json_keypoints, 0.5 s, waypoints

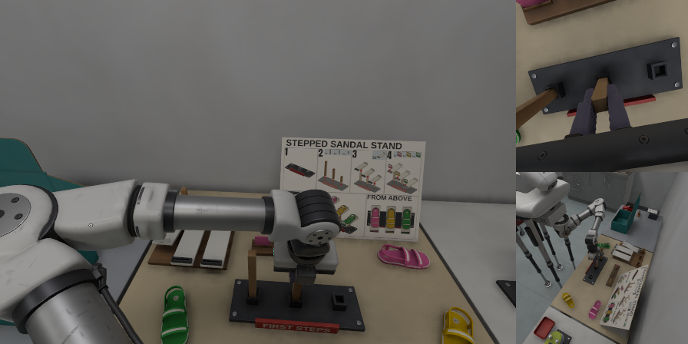R 572 -81 115, 20 -1 -98, -5 -100 0, 15. Base. Camera 259 1 591, 83 1 -56, 2 -100 0
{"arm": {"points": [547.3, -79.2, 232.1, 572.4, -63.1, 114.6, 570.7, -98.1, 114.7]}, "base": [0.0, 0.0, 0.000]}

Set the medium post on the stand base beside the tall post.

{"arm": {"points": [547.1, -79.3, 224.0, 572.9, -50.7, 106.4, 570.1, -110.7, 106.5]}, "base": [-0.2, -0.1, 0.000]}
